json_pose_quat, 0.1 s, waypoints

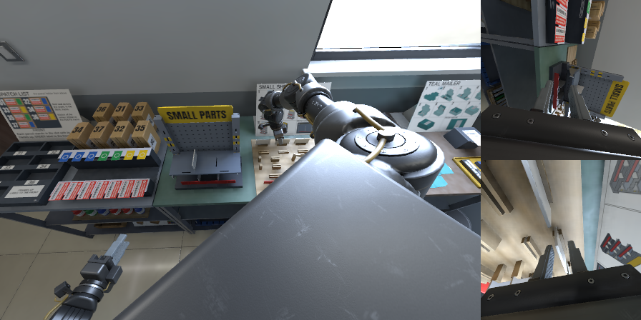R 439 -646 49, -21 -27 -94, 78 -62 1, 26. L 422 189 187, 67 -61 -42, 22 -37 90, 30. Base. Head -41 56. Camera 104 -47 794, 43 -37 -83, -65 -76 0
{"right": {"position": [0.439, -0.646, 0.049], "rotation": [0.079, 0.887, 0.427, -0.154], "gripper": 0.026}, "left": {"position": [0.422, 0.189, 0.187], "rotation": [0.480, 0.789, 0.291, 0.248], "gripper": 0.030}, "base": [0.000, 0.000, 0.000], "head": [-0.714, 0.974]}

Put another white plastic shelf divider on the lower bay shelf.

{"right": {"rotation": [0.080, 0.886, 0.431, -0.153], "gripper": 0.003}, "left": {"position": [0.422, 0.188, 0.187]}, "base": [0.000, 0.000, 0.001], "head": [-0.710, 0.974]}
